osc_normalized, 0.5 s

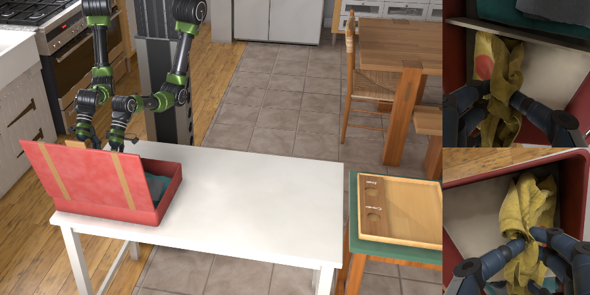R 632 -50 130, 9 15 -98, -99 12 -7, 2, tips 0 2 142, 12 22 144, -12 20 147. L 645 55 130, 9 -19 -98, 99 14 6, 5, tips 0 -2 142, 12 -26 145, -12 -21 146. Base. Camera 2033 859 1232, -80 -21 -56, -24 97 -1

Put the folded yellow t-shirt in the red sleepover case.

[0.133, -0.003, -0.133, -0.024, 0.047, 0.015, 1.00, 0.000, 0.000, 0.000, 0.000, 0.000, 0.000, 0.000, 0.000, 0.000, 0.130, -0.005, -0.130, 0.015, 0.035, -0.004, 1.00, 0.000, 0.000, 0.000, 0.000, 0.000, 0.000, 0.000, 0.000, 0.000, 0.000, 0.000, 0.000]
